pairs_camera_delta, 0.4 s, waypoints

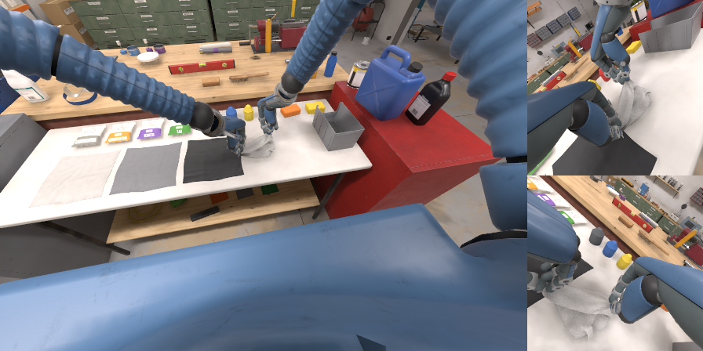R 25 -225 880, 4 65 76, -44 -67 60, 0, tips 26 73 193, 37 90 199, 7 86 197, -22 86 194. L -123 -120 827, 0 58 81, -30 78 -56, 0, tips 27 -69 195, 37 -92 200, 7 -84 197, -22 -84 193. Camera 1472, 0 -58 -81

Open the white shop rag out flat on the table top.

R: position x=+4 y=-12 z=-10 rotation rx=+0.9 ry=+0.6 rz=+0.8 thumb thumb_x=+3 thumb_y=+11 thumb_z=-4 index index_x=+0 index_y=-12 index_z=-5 middle middle_x=+0 middle_y=-2 middle_z=-1 ring ring_x=+0 ring_y=+0 ring_z=+0 | L: position x=+2 y=-16 z=-10 thumb thumb_x=+2 thumb_y=-15 thumb_z=-6 index index_x=+0 index_y=+17 index_z=-6 middle middle_x=+0 middle_y=+3 middle_z=-1 ring ring_x=+0 ring_y=-1 ring_z=+0
